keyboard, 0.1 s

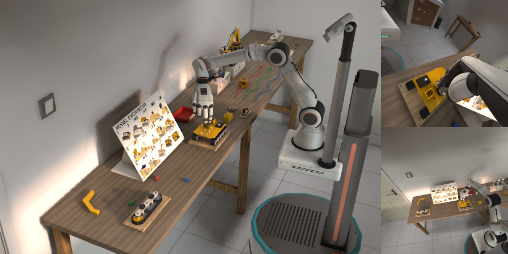R 86 1340 2234, 1 100 2, 4 2 -100, 0, tips 21 59 175, 33 71 177, 9 77 178, -14 58 87, -30 57 78. Base. Camera 1447, 0 53 85, 100 0 0

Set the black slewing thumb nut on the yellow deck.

> r1
